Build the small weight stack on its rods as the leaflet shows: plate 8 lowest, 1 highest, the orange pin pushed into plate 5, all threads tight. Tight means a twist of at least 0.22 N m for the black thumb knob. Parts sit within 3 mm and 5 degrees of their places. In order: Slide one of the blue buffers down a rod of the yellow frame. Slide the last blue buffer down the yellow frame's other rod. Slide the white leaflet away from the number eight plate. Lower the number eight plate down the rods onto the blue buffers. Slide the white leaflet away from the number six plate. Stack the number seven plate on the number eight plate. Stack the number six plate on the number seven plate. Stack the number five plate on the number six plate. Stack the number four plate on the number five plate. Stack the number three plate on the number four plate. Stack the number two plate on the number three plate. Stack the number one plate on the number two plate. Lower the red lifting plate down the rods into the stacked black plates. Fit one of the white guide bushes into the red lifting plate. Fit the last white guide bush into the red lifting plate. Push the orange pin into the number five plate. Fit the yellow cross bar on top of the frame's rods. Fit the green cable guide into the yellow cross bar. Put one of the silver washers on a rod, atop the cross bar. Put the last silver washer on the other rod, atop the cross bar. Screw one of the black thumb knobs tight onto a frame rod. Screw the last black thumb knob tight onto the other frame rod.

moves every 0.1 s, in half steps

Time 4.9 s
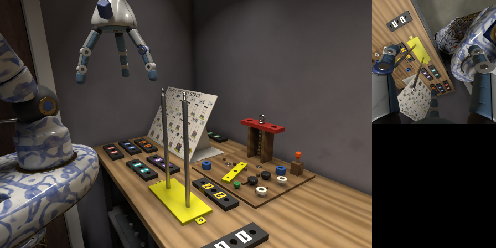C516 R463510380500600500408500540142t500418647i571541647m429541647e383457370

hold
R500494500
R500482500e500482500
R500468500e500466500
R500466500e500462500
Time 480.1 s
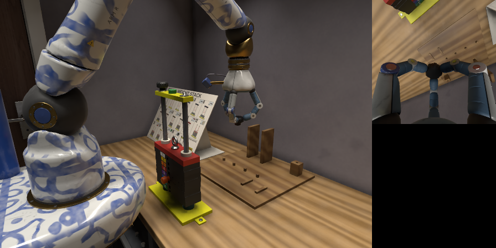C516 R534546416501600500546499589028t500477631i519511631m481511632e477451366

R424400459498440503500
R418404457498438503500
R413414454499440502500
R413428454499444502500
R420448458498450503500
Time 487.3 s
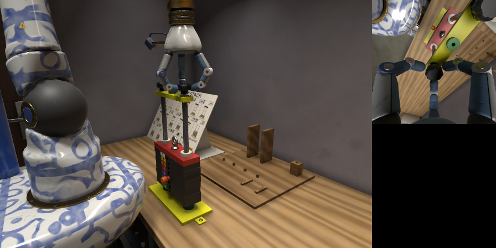C516 R497523395500600500575500566038t500473632i524513632m477513633e420443377

R500500500500390500500
R500500500498388499500e507496476
R500500500498388499500
R500500500498390499500
R500500500500390500500
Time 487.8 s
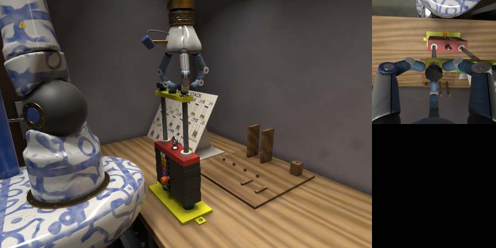C516 R497523395500600500482500598038t500473632i524513632m477513633e422441369

R500500500500396500500e505498489
R500500500500434500500
R500498500500474500500
hold
hold
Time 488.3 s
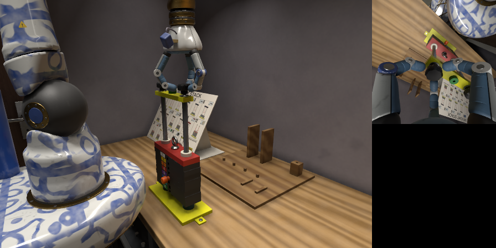C516 R497523395500600500436500577038t500473632i524513632m477513633e423441368

R500500500500504500500t500503500i498499500m502499500
R500500500500506500500t500505500i496498500m504498500
R500500500500510500500m504498500
R500500500500516500500t500503500i496498500m504497500
R500500500500530500500t500498500i499500500m501499499
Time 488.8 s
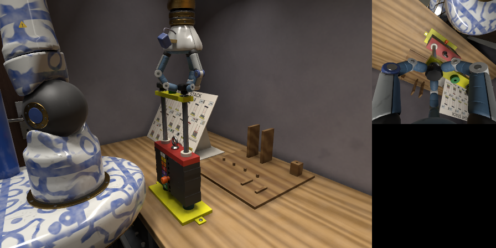C516 R497523395500600500442500582031t500477632i521511633m480512633e423441368

R500500500500548500500t500504497i492496495m508495495
R500500500500572500500t500510494i485492490m515491489
R500500500500588500500t500514492i480490486m519488485
R500498500500598500500i481491487e492504521
R500498500500604500500m518489487
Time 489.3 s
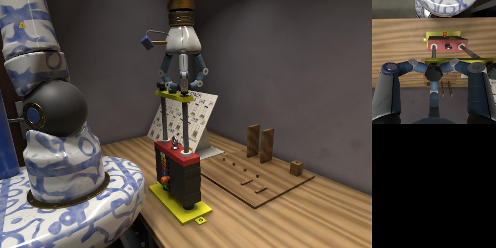C516 R497523395500600500506500600027t500478631i519510631m481511632e422442371

R500498500502610501500
R501498498502608501500e491506530
R500498500502608501500m518488487
R500498500500610500500
R499498497500610500500e487512544
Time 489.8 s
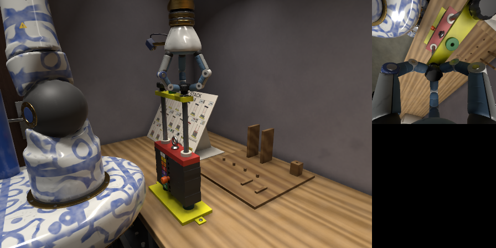C516 R497523395500600500583500556027t500478631i519510631m481511632e419443378

R498498499500608500500
R498498499502608501500e487520555
R499496497503608499500
R498496499500610500500e491530569
R498498499500610500500
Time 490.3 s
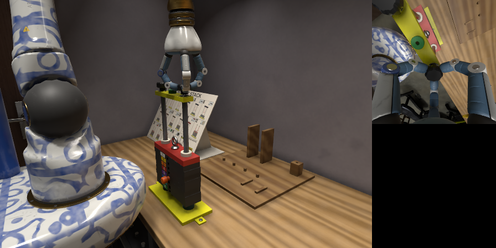C516 R497523395500600500587500450027t500478631i519510632m481511632e417449394

R498498499500608500500e498540576
R498496499501608498500
R498496499501608498500e506550574
R498496499502610501500
R498496499502608501500e520556571
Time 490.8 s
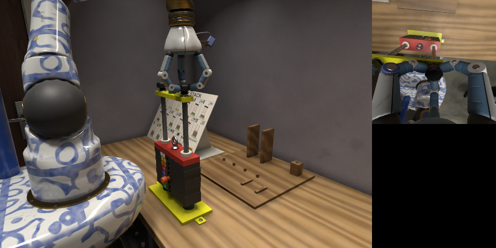C516 R497523395500600500503500400027t500478631i519510632m482511632e418461413

R498496499500608500500
R497498501500610500500
R498498499500600500500e528558554
R500496500500564500500
R500496500500524500500
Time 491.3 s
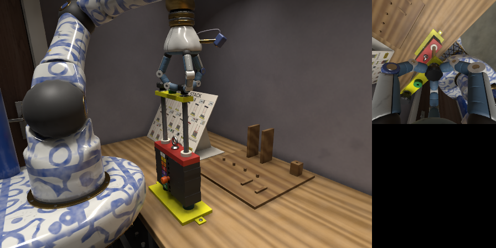C516 R497523395500600500425500434027t500478631i519510632m482511632e424475428

hold
hold
hold
Ri481492487m517487487
hold
R499494502
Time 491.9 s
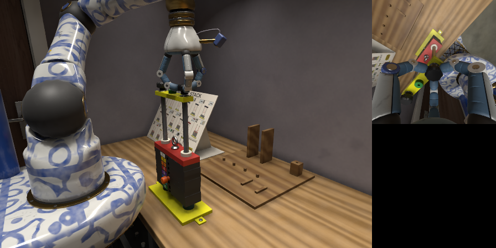C516 R497523395500600500424500435027t500478631i519510632m481511632e425475428

hold
hold
R499494502500496500500t500510495i485493491m514490491
R499494502500490500500t500503498i495498497m505496497
R499494502500478500500t500499500i500499500m501500500
R499496502500466500500i501500500m500501500
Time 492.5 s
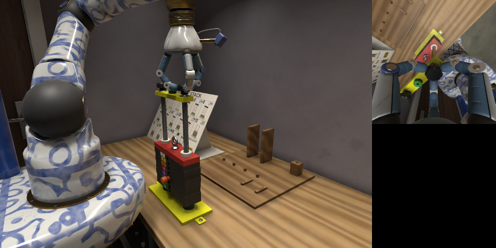C516 R497523395500600500430500429030t500477632i520511633m480511633e424474427

R498496499500444500500t500498499i501500499m499501499e482470472
R500498500498424499500t500498499i501500499m498501499
R500498500498406499500t500497499i502501499m498501499e476452448
R500500500500394500500t500498500
R500500500500390500500t500499500e480446429
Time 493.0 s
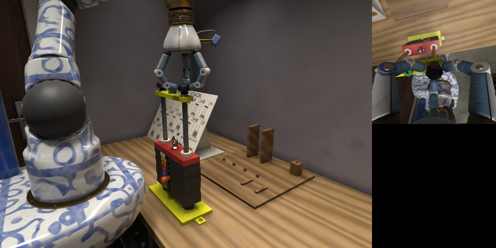C516 R497523395500600500496500400036t500473631i523512632m478512632e418462414

R500500500501388498500t500500501m499501500
R500498500501386498500e489452426
R501500498498388499500i500501501
R500500500498388499500
R500500500500388500500e505468430
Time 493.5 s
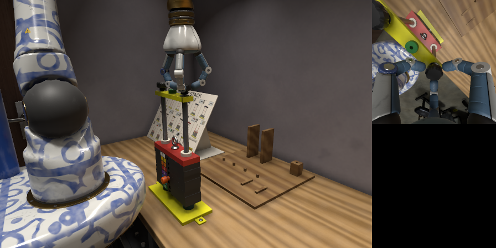C516 R497523395500600500585500447037t500473632i523513633m477513632e416449394

R500500500500388500500
R500500500498388499500
R500500500498388499500e511482448
R500500500500388500500
R500500500500388500500
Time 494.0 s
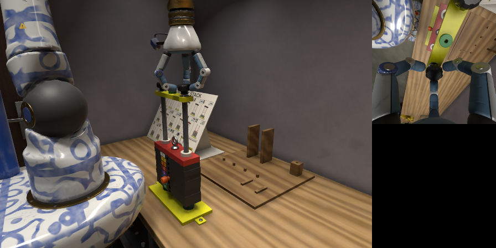C516 R497523395500600500588500547037t500473632i523513633m477513632e419444378

R500500500500388500500e510492469
R500498500498388499500
R500498500498388499500
R500500500500388500500
R500500500500388500500
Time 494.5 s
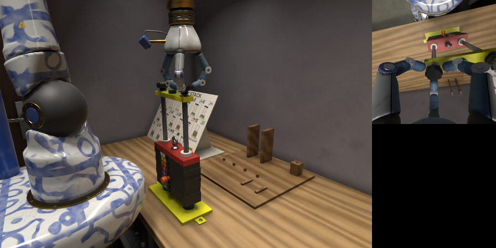C516 R497523395500600500504500600037t500473632i523513633m477513632e422442370

R500500500498386499500e504496486
R500500500498396499500
R500500500500434500500
hold
R500500500500496500500
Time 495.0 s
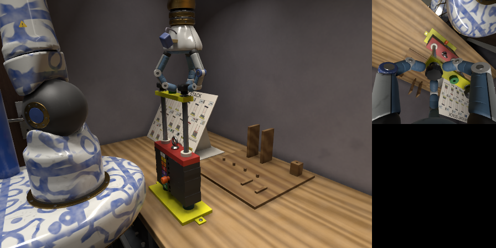C516 R497523395500600500437500578037t500473632i523513633m477513632e423441367

hold
hold
hold
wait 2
R500502500
hold
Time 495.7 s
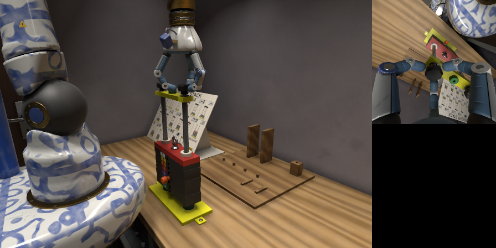C516 R497523395500600500437500578037t500473632i523513633m477513632e423441367

hold
hold
R500500500500502500500t500505501i495497500m504498501
R500500500500506500500
R501500498500510500500t500504500i495497500m504498500
R500500500500514500500t500498500i500500499
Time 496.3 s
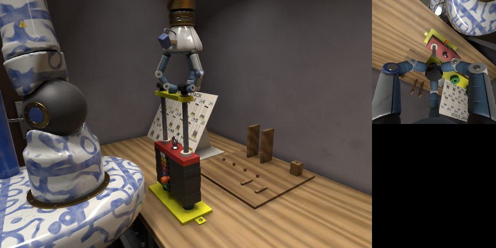C516 R497523395500600500441500581031t500477633i520512634m480512633e423441367

R500500500500530500500t500504497i492495495m508495495
R498500499500550500500t500511493i484491489m515491490
R500500500500572500500t500513492i482490487m517489488
R500498500500586500500t500510494i485492490m514491490e493504519
R500498500500598500500t500511494i483492489m516490489
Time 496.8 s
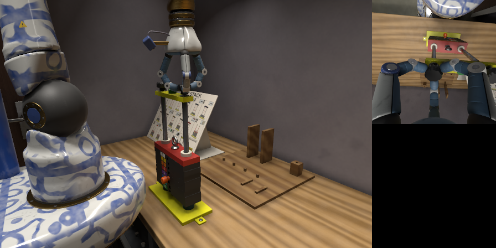C516 R497523395500600500497500600028t500477632i519510632m481511632e422441370

R500498500502604501500t500513493i481491487m517489487
R499498497502610501500t500514492i480491486m518488486e490504524
R499498497500610500500
R500498500500608500500t500513492
R500496500502608501500i481490486e488510535
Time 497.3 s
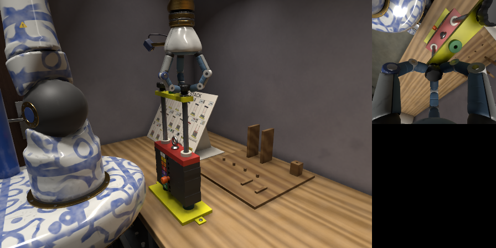C516 R497523395500600500583500556027t500478632i518510632m481511632e420443376

R500496500502608501500
R498498499500608500500e487516548
R498498499500608500500
R498496499500608500500e487522560
R498496499503608499500
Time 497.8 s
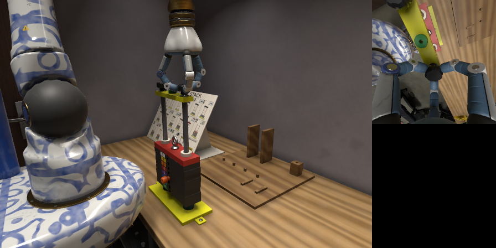C516 R497523395500600500592500460027t500478632i519510632m481511632e417447389

R498496499501610498500e492534570
R498496499500610500500
R500496500500608500500e501544575
R498496499501608498500
R498496499501608498500e510552576
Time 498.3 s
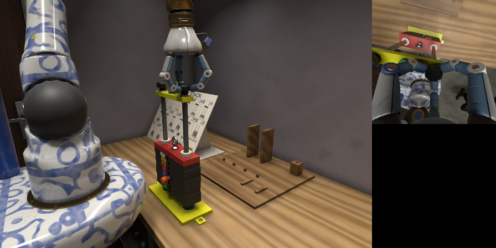C516 R497524395500600500515500401027t500478632i519510632m482511632e417457408

R498496499502610501500
R500496500502610501500e523558570
R498496499500608500500
R499496502500600500500
R500496500500564500500
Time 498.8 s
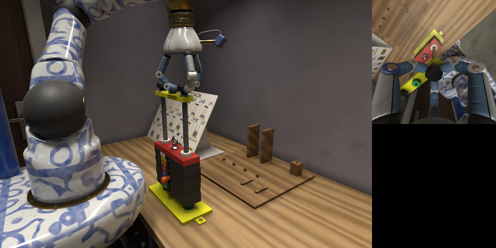C516 R497524395500600500428500430027t500478632i519510632m482511632e423472425

hold
R500496500500504500500
Ri480491486m517487486
hold
R499496502500498500500t500510494i484493490m514490490
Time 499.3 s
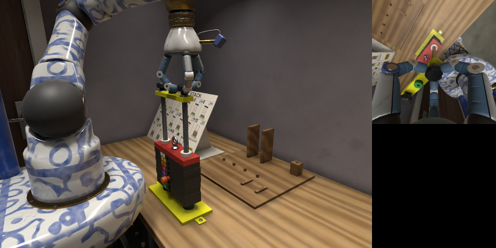C516 R497524395500600500425500434027t500478632i518511632m481511632e423474427

R499496502500496500500t500503498i494497497m505496497e499502502
R500496500500490500500t500499500i500499500m500501500e498498499
R500498500500478500500t500499500i501500500m500501500e494490491
R500498500500464500500t500499500i501500500m499501500
R500498500500444500500t500498499i502500499m499501499
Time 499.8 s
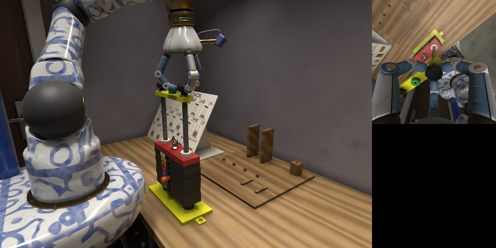C516 R497523395500600500441500419032t500476632i521512633m479512633e422471425

R500498500500424500500t500497499i502501499m498502499e478458459
R498500499498406499500i502501499
R500500500498394499500t500499500i502501500e477448437
R500500500500388500500
R500500500500388500500t500500501m499500501e487448424
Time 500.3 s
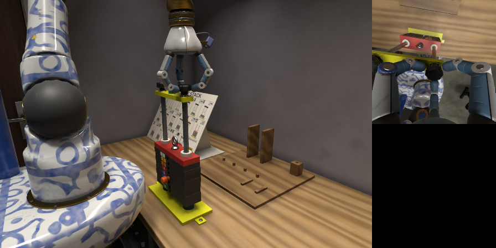C516 R497523395500600500529500404037t500473632i523513632m477514632e417458409

R500500500498388499500
R500498500498388499500e496460425
R500498500500386500500
R501500498500388500500e507468431
R501500498500388500500
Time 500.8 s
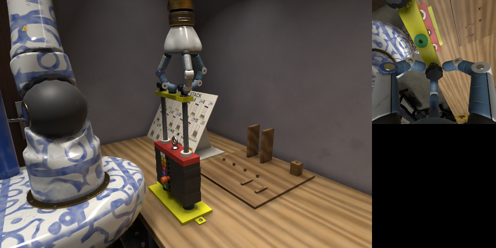C516 R497523395500600500598500479038t500473633i523513632m477514633e417447389

R500500500500388500500e510480445
R500500500500390500500
R500500500498390499500
R500500500498388499500e508490463
R500500500500386500500
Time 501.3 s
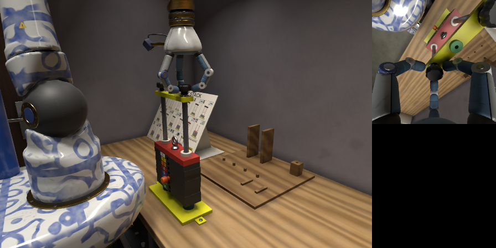C516 R497523395500600500568500573038t500473633i523513632m477514633e420443376

R499500502500386500500
R500500500500386500500
R500500500500388500500e506496483
R500500500498388499500
R500500500498388499500
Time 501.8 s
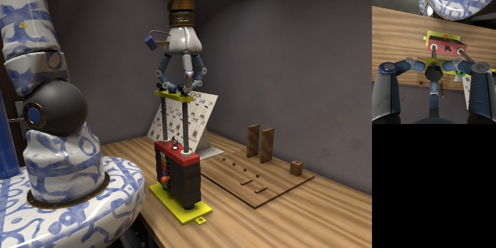C516 R497523395500600500469500595038t500473633i523513632m477514633e422441369

R500500500500394500500
R500498500500434500500
hold
hold
R500500500500500500500
hold
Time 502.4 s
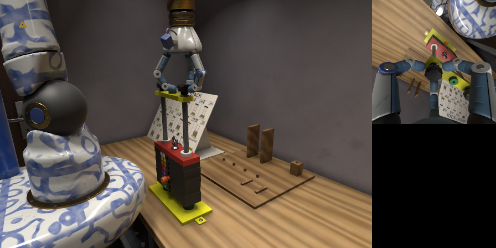C516 R497523395500600500435500576038t500473633i523513632m477514633e423441367

hold
R500500500500502500500t500503500i498499500m503498500
R500500500500506500500t500505500i496498500m504497500
R500500500500510500500t500505500i496498500m504497500
R500500500500514500500t500499500i496498500m505497500
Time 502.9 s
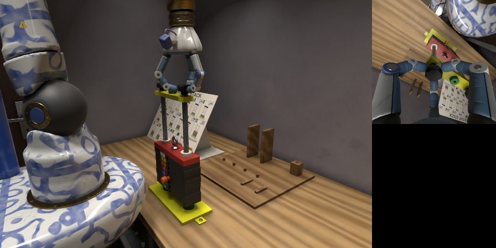C516 R497523395500600500439500579031t500477633i521511633m480512633e423441367

R500500500500530500500t500501499i497499499m504498498
R500500500500550500500t500507495i489494493m511493492e494502513
R501500498500570500500t500513492i483491488m516490487
R501498498500586500500t500511494i486492490m514491490
R499498497502598501500t500511494i485492490m515490489
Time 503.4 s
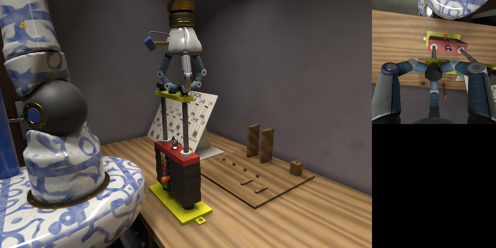C516 R497524395500600500494500600028t500478631i519510632m482512632e423441369

R498498499502606501500t500512493i483491488m517488487e491504523
R498498499500608500500t500513492i482490487
R498496499500612500500t500513493
R498496499502610501500e489506530
R498496499502608501500
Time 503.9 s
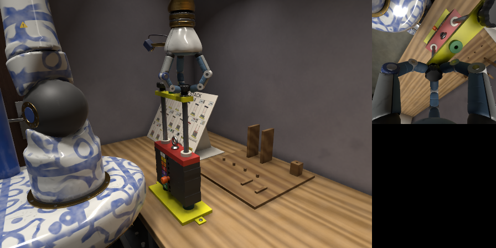C516 R497524395500600500582500558027t500478631i518511631m482512632e420443376

R498496499500608500500
R498496499500608500500e486516546
R498496499501610498500
R498496499501608498500e485522559
R498496499501608498500
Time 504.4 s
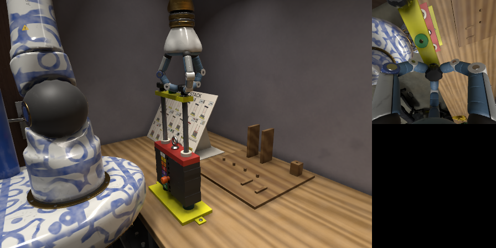C516 R497524395500600500592500462027t500478632i519511632m482512632e417447388

R498496499502610501500e492532570
R498496499502608501500
R500496500500610500500e498542576
R499496502500608500500m517487487
R499496502500608500500e507552577
